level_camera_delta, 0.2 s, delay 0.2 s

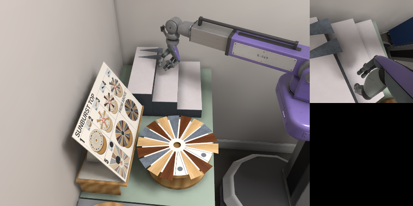R 6 919 1230, -63 71 -31, 68 70 22, 24, tips 15 28 122, 24 67 123, 6 67 123, -9 31 79, -18 32 70. Base. Camera 1109, -3 69 72, 100 4 0

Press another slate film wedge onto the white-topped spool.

R512508603499536503501t500500500i500500500m500500500r500500499l500500500 B500500500
